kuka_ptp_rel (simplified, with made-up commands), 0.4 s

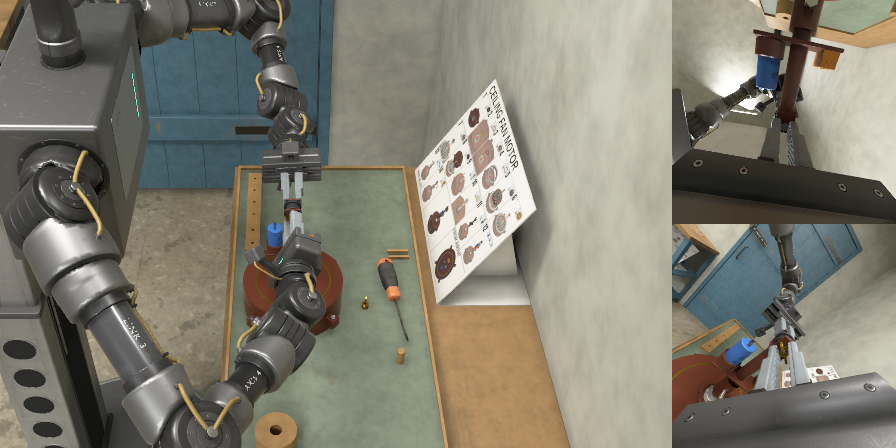R joints 50 51 -78 120 -10 22 172, 405 -51 262, -2 100 -1, 44 2 90, 14. L joints 69 45 -108 121 15 14 -124, 404 12 263, 2 -100 1, 100 2 5, 11. Torso joints 811. Base. Camera 405 -1148 1294, 5 73 -69, 100 -4 4

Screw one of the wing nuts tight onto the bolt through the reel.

R: PTP_REL {A1 0.14, A2 0.06, A3 0.01, A4 0.15, A5 -0.22, A6 -0.10, A7 0.15}
R: GRIP(34.5)
L: PTP_REL {A1 0.07, A2 0.02, A3 0.00, A4 -0.14, A5 -0.08, A6 0.36, A7 -0.20}
L: GRIP(0.0)
